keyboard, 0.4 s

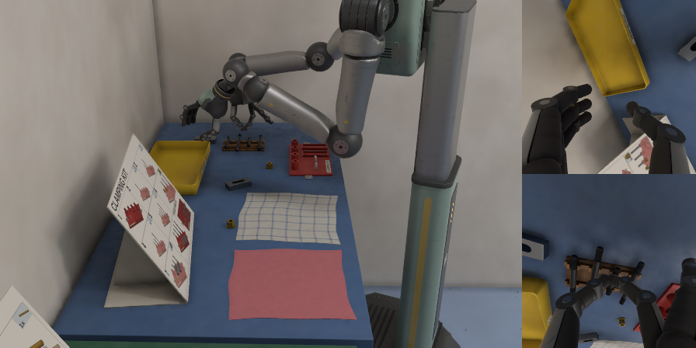R -76 792 2065, 7 98 -17, 96 -2 27, 0, tips 0 -7 145, 23 99 132, 0 5 146, -23 99 132. L -207 645 1672, -55 80 23, 64 58 -50, 50, tips 0 34 145, 23 -33 147, 0 -33 147, -23 -33 147. Base. Camera 1699, -1 43 90, 100 2 0

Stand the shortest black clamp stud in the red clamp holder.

R> d6 s7 k5 e8 l2 z12 thumb 0 -24 5 index 0 6 -5 middle 0 31 9 ring 0 6 -5
